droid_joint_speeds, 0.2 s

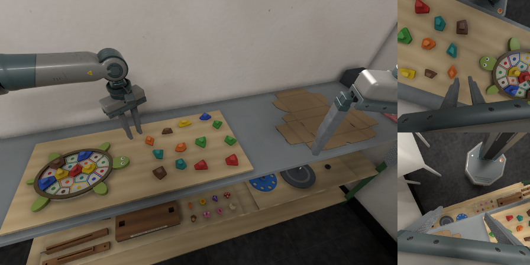R joints 104 52 -76 128 -68 104 -100, 439 -242 263, 0 0 -100, 0 100 0, 128. L joints 97 57 -103 108 -89 82 -73, 571 345 75, 0 0 -100, -83 55 1, 27. Torso joints 640. Base. Camera 135 17 568, 69 14 -71, 20 -98 0

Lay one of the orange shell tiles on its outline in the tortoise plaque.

[0.00, 0.00, 0.00, 0.01, 0.00, 0.00, 0.01, 0.00, -0.13, -0.24, 0.01, -0.14, -0.07, -0.09, 0.66, 0.79, 0.000, 0.000, 0.000, 0.00]
